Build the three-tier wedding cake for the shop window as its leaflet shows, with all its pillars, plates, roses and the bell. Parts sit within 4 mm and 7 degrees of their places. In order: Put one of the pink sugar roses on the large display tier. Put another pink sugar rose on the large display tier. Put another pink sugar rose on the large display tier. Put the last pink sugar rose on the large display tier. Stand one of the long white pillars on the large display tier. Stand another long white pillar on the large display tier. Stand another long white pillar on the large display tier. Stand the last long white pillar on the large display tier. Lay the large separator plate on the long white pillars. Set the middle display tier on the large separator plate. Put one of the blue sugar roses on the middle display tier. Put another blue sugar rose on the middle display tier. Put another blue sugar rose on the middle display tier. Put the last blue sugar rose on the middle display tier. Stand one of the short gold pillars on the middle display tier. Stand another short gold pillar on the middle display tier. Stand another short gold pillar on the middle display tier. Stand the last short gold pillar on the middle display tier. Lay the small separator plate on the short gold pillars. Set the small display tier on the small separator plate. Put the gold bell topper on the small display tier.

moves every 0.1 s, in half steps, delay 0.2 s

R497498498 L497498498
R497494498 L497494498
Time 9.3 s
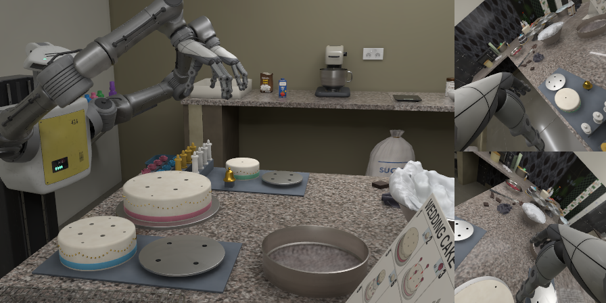C516 R486553582500600500592500461104t509490633i525612635m507613635r489613631e401539542 L498563695500600500408500540104t509510633i525388635m506387635r489387631e445571765

R496486500e503490502 L497484501e504490498
R496474500e503476502 L497472501e503476499
R496460500e503464502 L496460500e503464499
R496450500e504458505 L494450498e506458494
R497444498e503452507 L497444498e508454491
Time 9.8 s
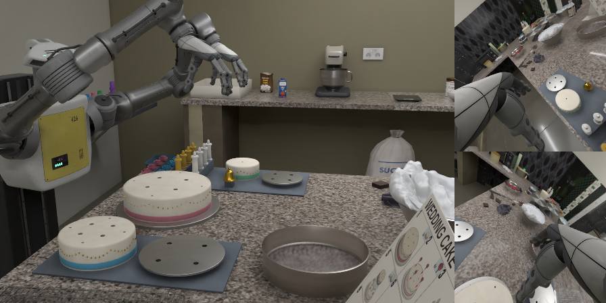C516 R486548582500600500592500461104t509490633i525612635m507613635r489613631e401534542 L498558696500600500408500540104t509510633i525388635m506387635r489387631e445566765

R497446498e503454507 L497446498e507456493
R498452499e504458505 L497452498e506458494
R497456501e505460503 L497454498e504458498
R496456500e503458502 L498454499e504458498
R496454500e503458502 L497454501e504458498
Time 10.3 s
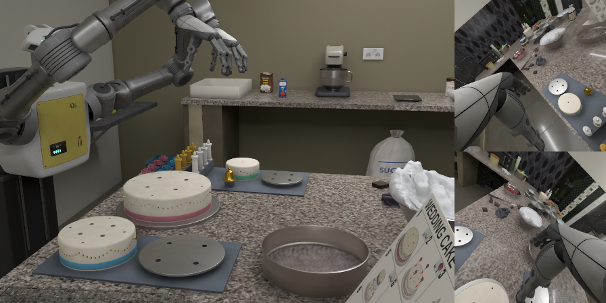C516 R486535582500600500592500461104t509490633i525612635m507613635r489613631e401521543 L498545695500600500408500540104t509510633i525388635m506387635r489387631e445554764

R497454498e503458502 L496454500e504458498
R497452498e503458502 L496452500e504458498
R497456498e503458502 L497454498e504458498
R496456500e503458502 L497454498e504458498
R496456500e503458502 L496456500e504458498
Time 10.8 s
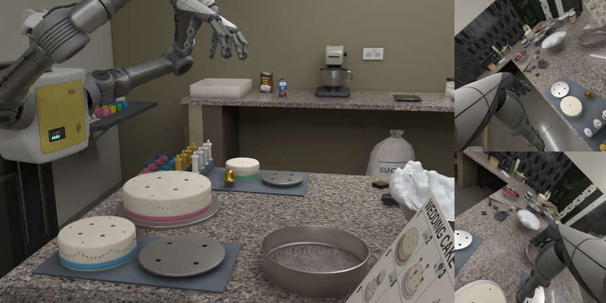C516 R486523582500600500592500461104t509490633i525612635m507613635r489613631e401510542 L498533695500600500408500540104t509510633i525388635m506387635r489387631e445542764

R496452500e503456502 L496452500e504458498
R497456498e504458500 L496456500e503458499
R497466498e504464498 L497464498e499462502
R497480498e504480498 L497478498e499476502
hold
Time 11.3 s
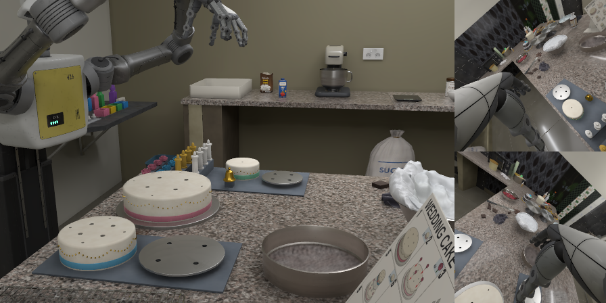C516 R486512582500600500592500461104t509490633i525612635m507613635r489613631e401498542 L498523695500600500408500540104t509510633i525388635m506387635r489387631e445531765

hold
hold
R496496500
hold
hold
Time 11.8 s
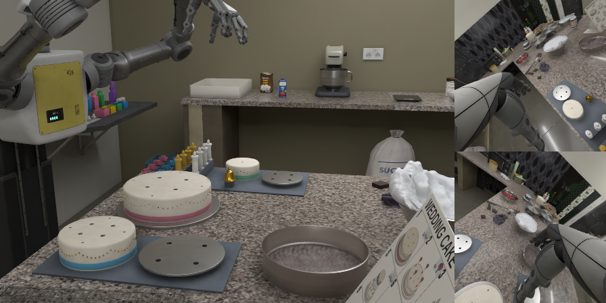C516 R486512582500600500592500461104t509490633i525612635m507613635r489613631e401497542 L498522695500600500408500540104t509510633i525388635m506387635r489387631e444529765

Rr500495501
Rr499471498
Ri501500500r499437474
Rr501438447
Rr505465447 L496498500
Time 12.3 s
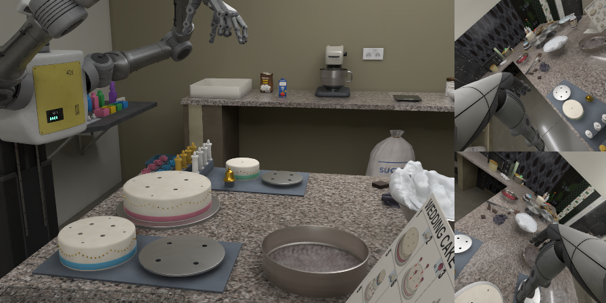C516 R486512582500600500592500461104t509490633i525612635m507613635r484579628e401497542 L498522695500600500408500540104t509510633i525388635m506387635r489387631e444529765

Rr503493468
Rr499499491
Rr500499495
R494502498t501505501i500497501m500497500
R492512502500498500500t501508501i500493501m500494500
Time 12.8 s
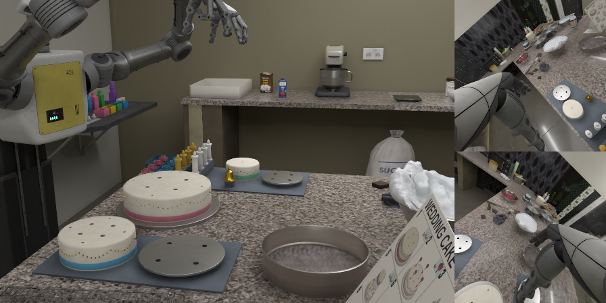C516 R486511582500600500592500461104t509490633i526612635m507613635r489543575e401497542 L498522695500600500408500540104t509510633i525388635m506387635r489387631e444529766

R485528505500494500500t502510500i500490500m500491500
R476550511500488500500t502510500i500490500m500490500
R469574516501482498500t502510500i500491499m500489500
R460596522500478500500t502510500i500491500m500489500
R455610526502476501500t502511500i500490500m500489500
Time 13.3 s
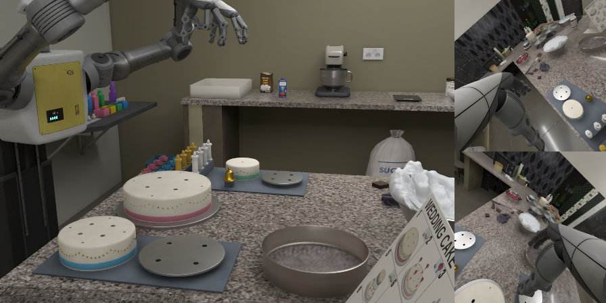C516 R482522584500600499595499468079t511504634i526599636m506600635r489543572e400503535 L498522696500600500408500540104t509510633i525388635m506387635r489387631e444529765

R454616528502474501500t502511500i500490500m500489500
R453618529502474501500t502510500i500489500m500489500
R453618529502474501500t502509500i500489500m500489500
R453620529502472501500t500504500i500497500m500497500r500500499
R451620528502472501500t500497500i500499500m500499500
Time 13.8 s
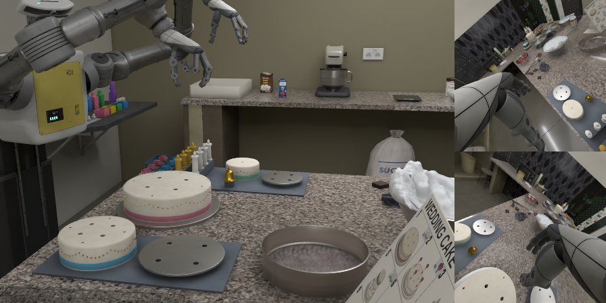C516 R471552592501600499600499490047t513520634i526582636m506583635r489543572e397520523 L498522695500600500408500540104t509510633i525388635m506387635r489387631e444529766

R452620527502474501500t500499500i500498500m500498500
R454618528502474501500t501503500i500496500m500496500
R454614528502474501500t501513498i499493499m500494498r500500499
R458606525502476501500t500500501i500499500m500499500r500500501e495574490
R463592521500480500500t500500501m501500500r500500501e494568491
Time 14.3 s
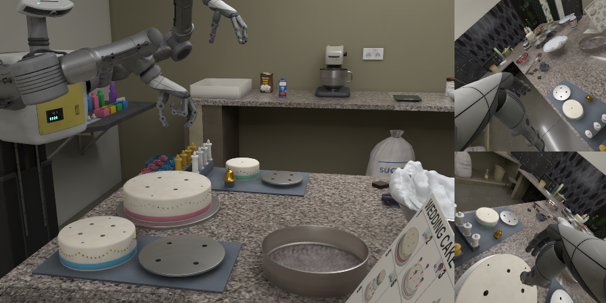C516 R460583599501600500599500514038t514524634i526578635m506578635r490543571e395538517 L498522695500600500408500540104t509510633i525388635m506387635r489387631e444529766

R470574517500484500500i500502500m500501501
R477554514500488500500
R483536508502492501500
R488520504
R493506500501498498500
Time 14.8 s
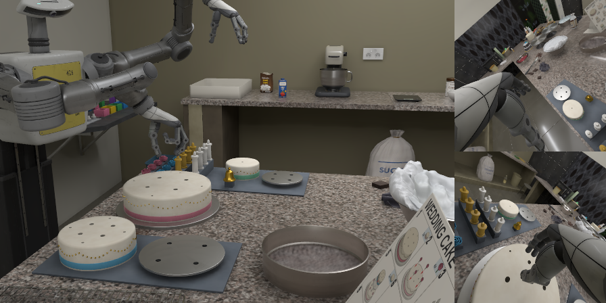C516 R453602603500600500596500528038t514523635i525578635m507578635r489543572e394550516 L498522695500600500408500540104t509510633i525388635m506387635r489387631e444530765

hold
R498498499
hold
hold
hold
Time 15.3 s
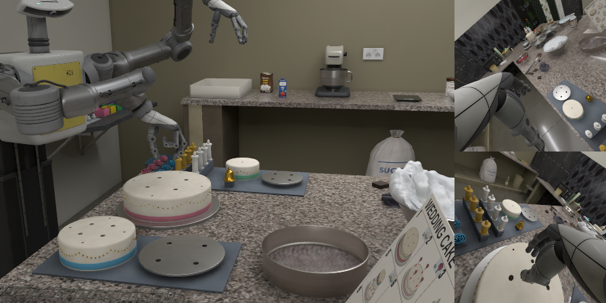C516 R453603603501600500596499528038t514523635i525578635m506578635r489543572e393551516 L498522695500600500408500540104t509510633i525388635m506387635r489387631e444530765

R494496498
hold
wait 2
B498501502
B489504508
B475509516
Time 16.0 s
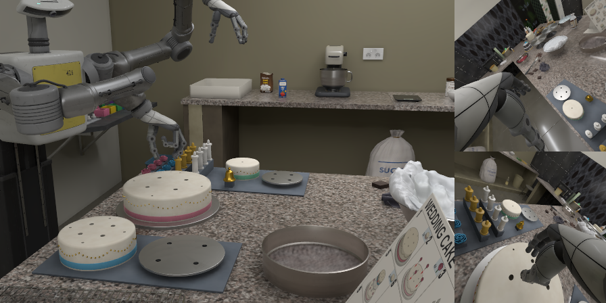C516 R452602603501600500596499528038t514523635i525578635m506578635r489543572e393551516 L498522695500600500408500540104t509510633i525388635m506387635r489387631e444530766

B460513525
B450516533
B445518537
B445518537
B450516533
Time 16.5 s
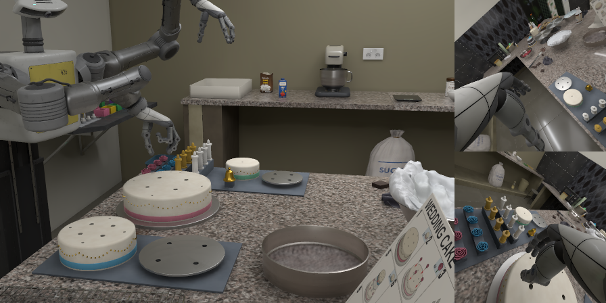C516 R441602626501600500593499536038t514523635i525578635m506578635r489543572e389550536 L479522721500600500405500532104t509510633i525388635m506387635r489387631e416529790

B459513527
B473509518
B488504509
hold
hold
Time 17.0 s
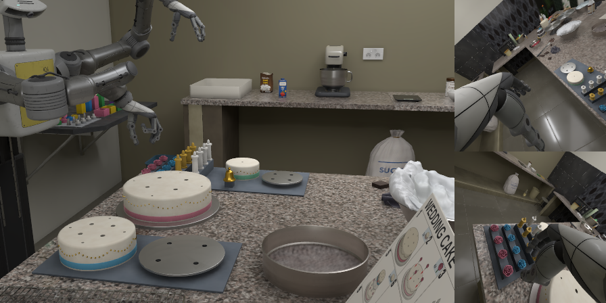C516 R426602650501600500589499545038t514523635i525578635m506578635r489543572e384551553 L454522749500600500403500523104t509510633i525388635m506387635r489387631e391530807

hold
hold
hold
hold
hold
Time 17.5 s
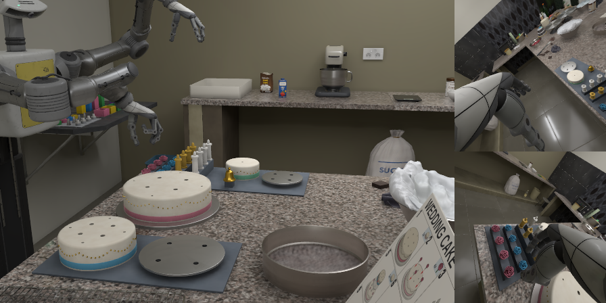C516 R427602650501600500589499545038t514523635i525578635m506578635r489543572e385551553 L455522749500600500403500523104t509510633i525388635m506387635r489387631e390529808

hold
hold
hold
R494496501
hold
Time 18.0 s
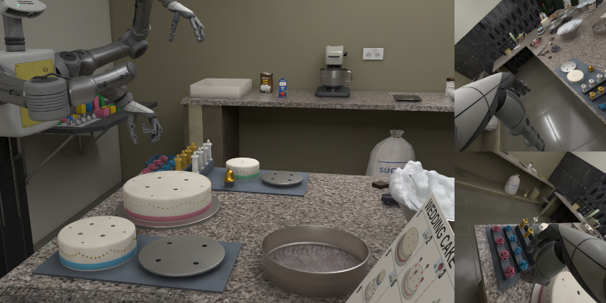C516 R427603650501600500589499545038t514523635i525578635m506578635r489543572e385551553 L456522748500600500403500523104t509510633i525388635m506387635r489387631e391530808

hold
R498520499 L497498498
R498542499
R497564501
R497576501
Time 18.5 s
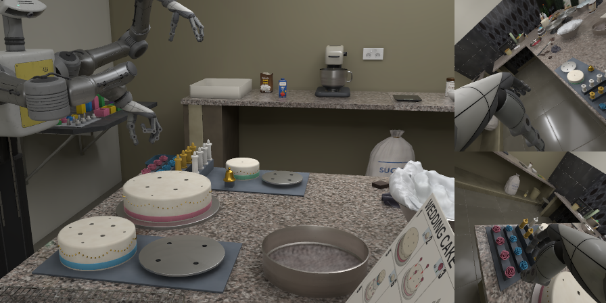C516 R427605650501600500589499545038t514523635i525578635m506578635r489543572e385553553 L455522749500600500403500523104t509510633i525388635m506387635r489387631e391530808

R497578501500500500500
R496570502
R497554501500500500500
R497540498
R497524498
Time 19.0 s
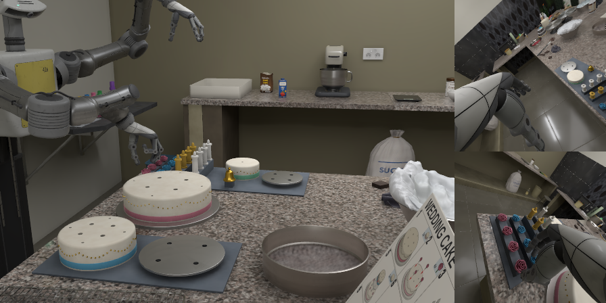C516 R427624651500600500589500545038t514523635i525578635m506578635r489543572e384565554 L455522749500600500403500523104t509510633i525388635m506387635r489387631e391530808

R496516500
hold
R498502499
hold
hold
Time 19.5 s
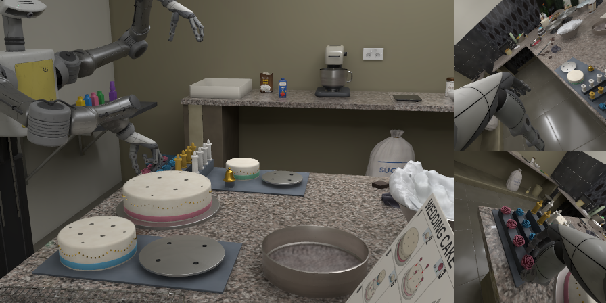C516 R427629651500600500589500545038t514523635i525578635m506578635r489543572e383567555 L455522749500600500403500523104t509510633i525388635m506387635r489387631e391530808

Rt501504499i500499500m500498500
Rt501507499i500496500m500495500
hold
Ri500496500m500495500
Rt500503500i500496500m500495500
Ri500496500m500495500
Rt500498500i500496500m501500500
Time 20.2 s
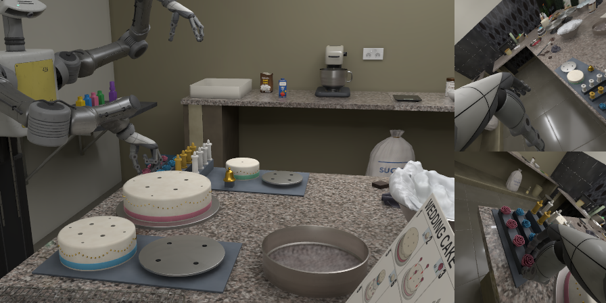C516 R427629651500600500589500545027t515530634i525573635m506572635r489543572e383567555 L455522749500600500403500523104t509510633i525388635m506387635r489387631e391530808

Ri500496500
Rt500505499i500499500m500497499r500500499
Rt501513497i500498499m499494498r500500497
Rt501512498
Rt501511498i499496499m500494498r500500497
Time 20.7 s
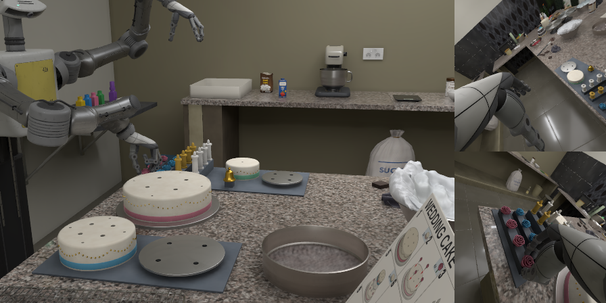C516 R427629651500600500589500545024t515530634i525570635m507570635r489543571e383567555 L455522749500600500403500523104t509510633i525388635m506387635r489387631e391530808

Rt501511498m500493498r500500497
Rt501512497i499495499r500500497
Rt501512497m500492498r500500497
R498496499t501513496i500494498m500492497r500500497
R497486498t501513497r500501497
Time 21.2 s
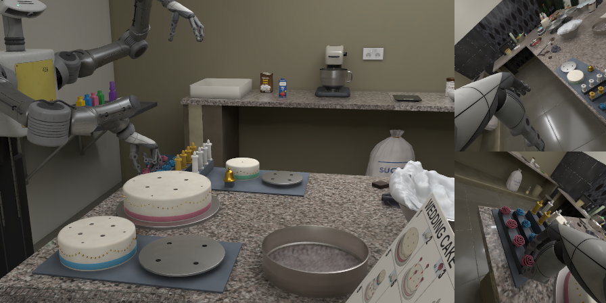C516 R427629651500600500589500545023t515531634i525570635m507570636r490543566e383567555 L455522749500600500403500523104t509510633i525388635m506387635r489387631e391530808

R497470498t501513497r500501497
R498444499t501514497i499495499m500492497
R500422496t501514496r500501498
R510414480500506500500t501516496i499494499m500491497
R525424461500512500500t501516495i499493498r499501499
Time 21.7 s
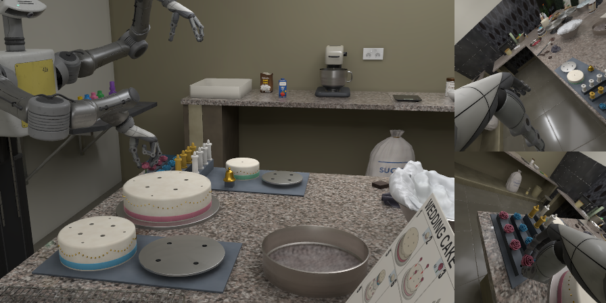C516 R427619651500600500589500545023t515531634i526570635m507570636r489544562e384560554 L455522749500600500403500523104t509510633i525388635m506387635r489387631e391529808

R544444435500518500500t501516495m499490496r499502499
R560462417500524500500t501516495
R568474404500528500500t501516495
R571478400500530500500t501516495
R572482399500530500500t501516495
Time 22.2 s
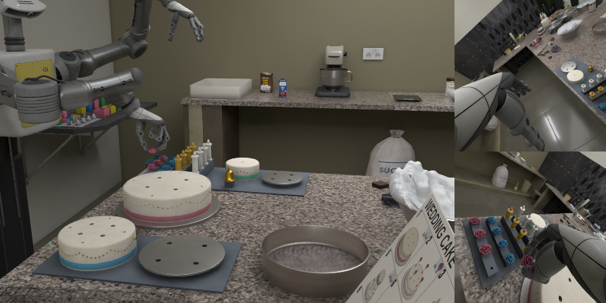C516 R440605634500600500596500529022t515531634i526569635m507570635r489547560e379551547 L455522749500600500403500523104t509510633i525388635m506387635r489387631e391530808

R572486399500532500500t501516495
R572490399498532499500t501516495
R573494397498530499500t501516495
R573494397498530499500t501516495
R572494399499530497500t501516496
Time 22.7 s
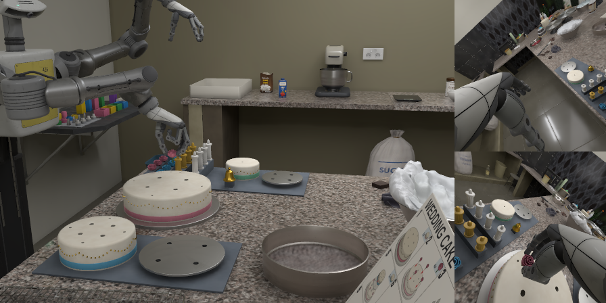C516 R460602608499600500600501502022t515531634i526569635m506570635r489547560e375548543 L455522749500600500403500523104t509510633i525388635m506387635r489387631e390530808

R565494409499528497500t501516496
R558498421499526497500t501516496
R544512438498520499500t501517495
R531526456498514499500t501517495
R519528474498508499500t501516495
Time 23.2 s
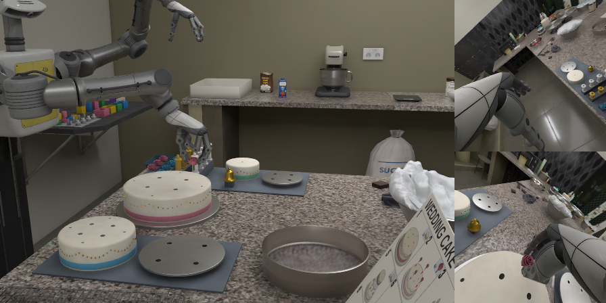C516 R477602586499600501598501478022t515531634i526569635m506570635r489547560e377548545 L455522749500600500403500523104t509510633i525388635m506387635r489387631e390529808

R509522486t501516495
R500510496499502497500t501516495i498493498
Rt501516496
R497498501t501516496
Rt500516496
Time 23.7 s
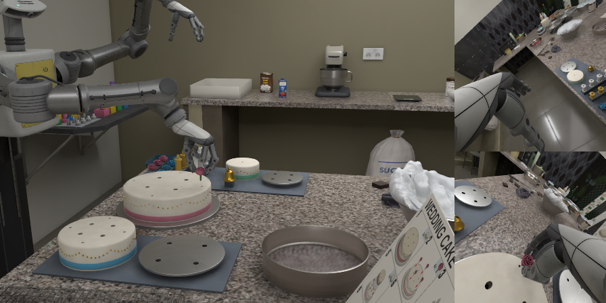C516 R480607582500600501597501474022t515531634i525569635m506570635r489547560e378551546 L455522749500600500403500523104t509510633i525388635m506387635r489387631e390529808

Rt500517495
Rt500517495
Rt500517495
Rt500517495
Rt500517495
Rt500517495
Rt500516495
Rt500516495
R498502499t500516495
R499508497498500499500t500516495
R499512497t500516496
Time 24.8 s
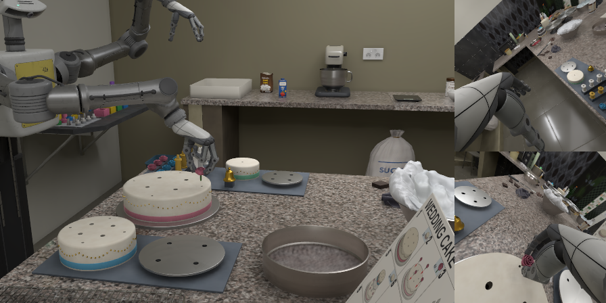C516 R480607582500600501597500474023t515531634i525569635m506570635r489547560e378551546 L455522749500600500403500523104t509510633i525388635m506387635r489387631e390529808

R501512498t500516496
R498512499t499516496
R498514499t499517495
R497512498t499517495
R498508499t499517495
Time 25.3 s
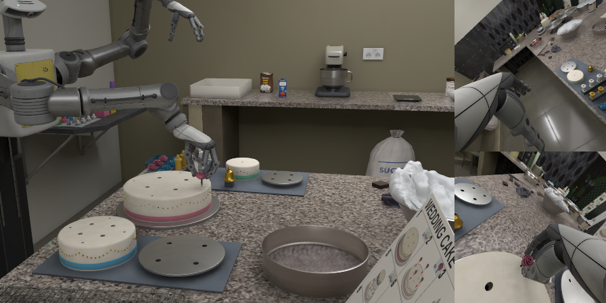C516 R480611582500600500597500474023t515531634i525569635m506570635r489547560e379553547 L455522749500600500403500523104t509510633i525388635m506387635r489387631e390529808

Rt499516495
Rt499516495
Rt499516495
Rt499516495
R496500500t499516496m500491497
R496508500t499516496
R497516498t499516495
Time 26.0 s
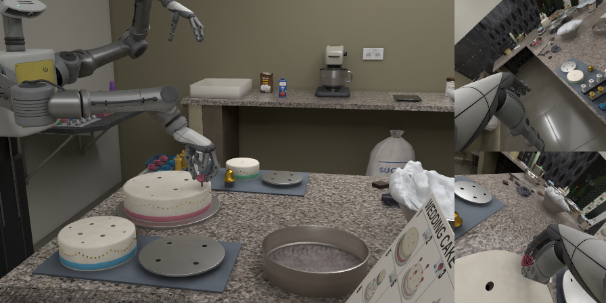C516 R480612582500600500597500474023t515531634i525569635m506570635r489547560e379553547 L455522749500600500403500523104t509510633i525388635m506387635r489387631e390529808

R498520499t499517495
R498516499t499516495
R497508501t498516495
Rt498516495
Rt498516495
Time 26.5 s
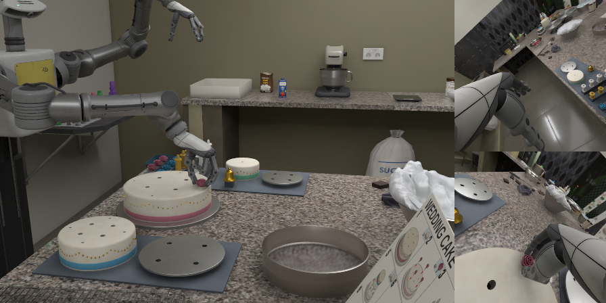C516 R480616582500600500597500474023t515531634i525569635m506570635r489547560e379555547 L455522749500600500403500523104t509510633i525388635m506387635r489387631e390529808

Rt498516495
Rt498512497i499495499m500493498
Rt499504499i500498499m500498499
Rt500499500i500501500m500501500
hold
R497502498i500501500m500501500
Rt500499500i500501500m500501500
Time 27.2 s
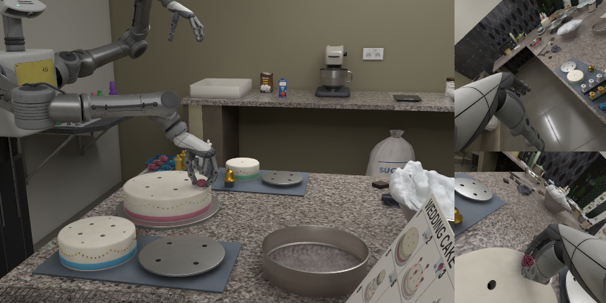C516 R480616582500600500597500474025t515529634i525570635m506571635r489547560e379555547 L455522749500600500403500523104t509510633i525388635m506387635r489387631e390530808

Rt500497500i500503500m500503500
Rt499494500i500507500m500508500r500499503
Rt499495500i500505500m500506500r501497506
Rt500498500r501497507
Rr500498507
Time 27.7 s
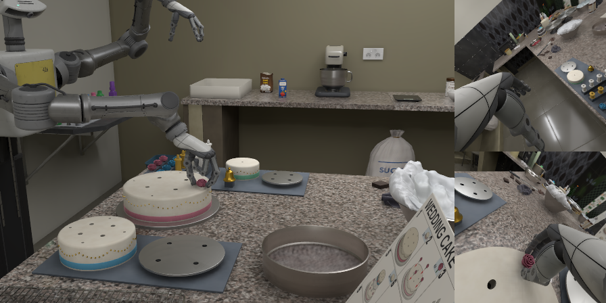C516 R480617582500600500597500474035t514525634i525576635m507576636r489546562e379555547 L455522749500600500403500523104t509510633i525388635m506387635r489387631e390529808

Rr500499505
hold
Rr500500502
hold
R497496501
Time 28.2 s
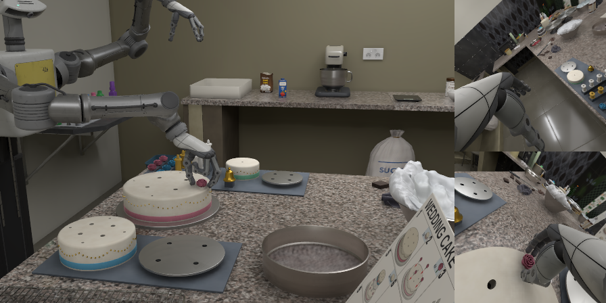C516 R480617582500600500597500474037t514524634i525577635m507578636r489543571e379555547 L455522749500600500403500523104t509510633i525388635m506387635r489387631e390529808

R497486501e504506505
R497470501
R494448501
R493430507500498500500
R482432524500492500500
R471448546500486500500
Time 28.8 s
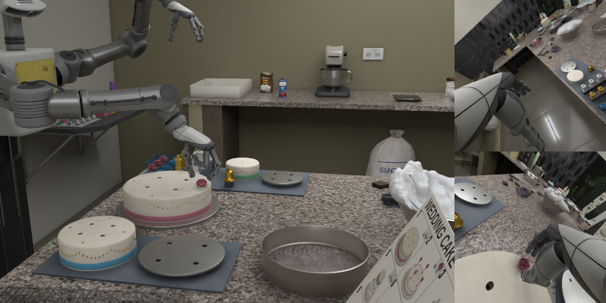C516 R480607583500600500597500474037t514524634i525577635m507578636r489543571e378551546 L455522749500600500403500523104t509510633i525388635m506387635r489387631e390529808

R456472569499478502500
R447490587499472502500
R441500597502468501500
R437504602502466501500
R436504604502466501500
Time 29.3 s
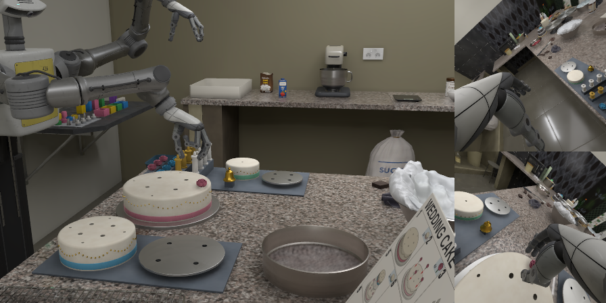C516 R469601601500600499600499494037t514524634i525577635m507578636r489543571e377548545 L455522749500600500403500523104t509510633i525388635m506387635r489387631e390529808

R435504606502466501500
R435502606502468501500
R436502604501468503500
R436504604501466503500
R436506604502466501500
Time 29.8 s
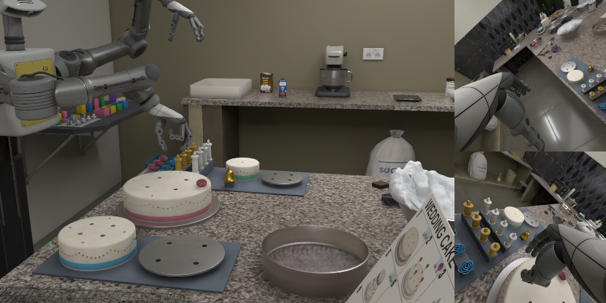C516 R452602628500600499597500524037t514524634i525577635m507578636r489543571e380549548 L455522749500600500403500523104t509510633i525388635m506387635r489387631e390529808

R436510604502466501500
R438514601502468501500
R444520592502470501500
R450526579500474500500
R461534558500482500500
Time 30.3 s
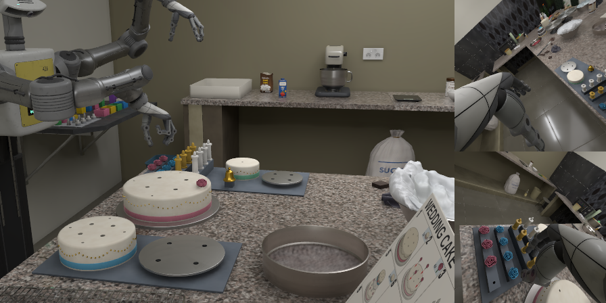C516 R437605654500600499586500551037t514524634i525577635m507578636r489543571e389553558 L455522749500600500403500523104t509510633i525388635m506387635r489387631e390529808

R473540539502488501500
R484534521502492501500
R491524511
hold
R496502500
